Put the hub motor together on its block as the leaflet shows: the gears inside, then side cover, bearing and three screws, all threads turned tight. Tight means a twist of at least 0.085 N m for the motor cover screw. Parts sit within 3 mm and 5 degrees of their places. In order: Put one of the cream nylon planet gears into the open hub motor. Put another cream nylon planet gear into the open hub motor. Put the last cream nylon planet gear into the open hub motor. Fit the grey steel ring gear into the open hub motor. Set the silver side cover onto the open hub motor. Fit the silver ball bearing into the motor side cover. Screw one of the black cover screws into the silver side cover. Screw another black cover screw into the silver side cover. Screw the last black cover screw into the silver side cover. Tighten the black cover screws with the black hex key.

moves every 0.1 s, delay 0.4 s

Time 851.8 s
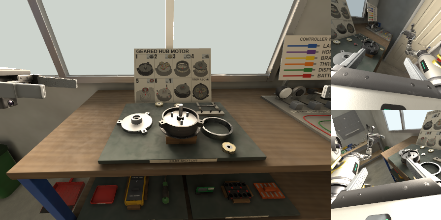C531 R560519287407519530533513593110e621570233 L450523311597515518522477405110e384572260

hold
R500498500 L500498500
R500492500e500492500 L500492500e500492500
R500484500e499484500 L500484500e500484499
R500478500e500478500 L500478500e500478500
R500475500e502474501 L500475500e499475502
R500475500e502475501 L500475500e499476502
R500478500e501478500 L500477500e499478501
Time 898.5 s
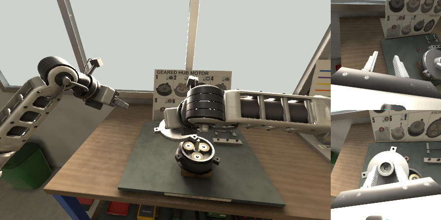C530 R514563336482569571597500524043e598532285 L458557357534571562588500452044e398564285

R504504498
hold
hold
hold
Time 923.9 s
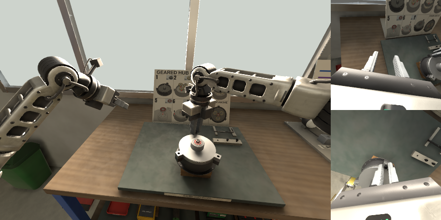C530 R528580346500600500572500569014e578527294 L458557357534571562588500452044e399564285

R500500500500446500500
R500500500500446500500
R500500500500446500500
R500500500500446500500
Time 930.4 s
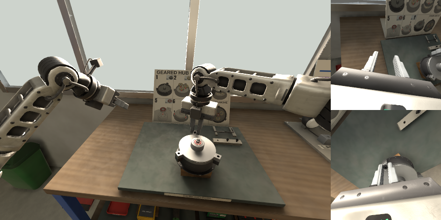C530 R528580346500600500595500470014e578525294 L458557357534571562588500452044e399564285

R500500500500450500500
R500500500500449500500
R500500500500449500500
R500500500500450500500
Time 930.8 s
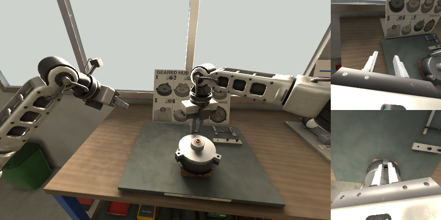C530 R528580346500600500589500545014e578526294 L458557357534571562588500452044e399564285

R500500500500450500500
R500500500500449500500
R500500500500449500500
R500500500500450500500
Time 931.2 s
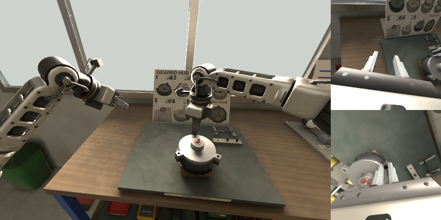C530 R528580346500600500532500595014e579527294 L458557357534571562588500452044e399564285

R500500500500450500500
R500500500500449499500
R500500500500449499500
R500500500500450500500
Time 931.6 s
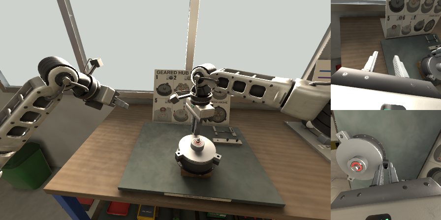C530 R528580346500600500448500585014e579528294 L458557357534571562588500452044e399564285

R500500500500450500500
R500500500500453500500
R500500500500471500500
R500500500500490500500
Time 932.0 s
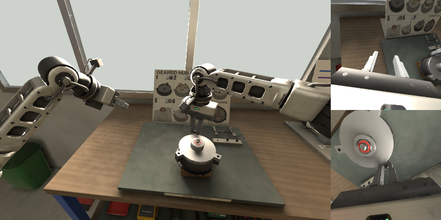C530 R528580346500600500403500524014e579529294 L458557357534571562588500452044e398564285

hold
R500500500500500500486
hold
hold
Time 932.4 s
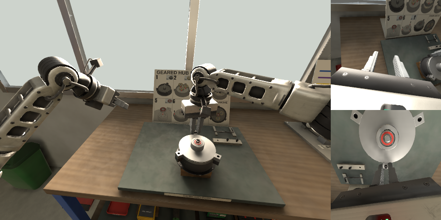C530 R528580346500600501402500479014e579529294 L458557357534571562588500452044e399564285

hold
R500500500500504500500
R500500500500523500500
R500500500500544500500e498495501
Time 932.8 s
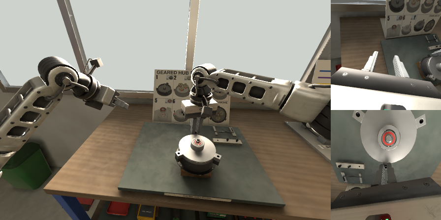C530 R528580346500600500402500479009e579529294 L458557357534571562588500452044e399564285

R500500500500553500500
R500500500500554500500
R500500500500554500500
R500500500500554500500
